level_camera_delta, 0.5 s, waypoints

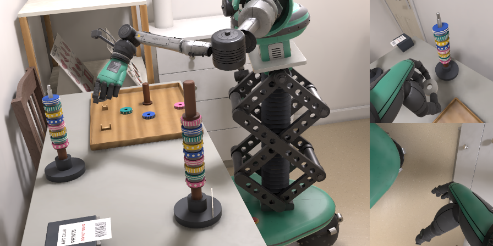R 286 942 2113, 69 70 -18, -59 68 43, 96, tips 15 -12 123, 21 106 124, 4 106 125, -13 107 122, -28 104 102. L -299 519 1354, -36 93 8, 21 0 98, 20, tips 17 -23 106, 17 -70 108, 7 -45 63, -10 -42 56, -22 -41 51. Base. Camera 1460, -3 41 91, 100 7 0

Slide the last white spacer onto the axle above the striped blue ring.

R500500499500499500500t500500500i500500500r500500500 L454404429499514500485t499498499i501505498m500500500r500498499l500500500 B500500500
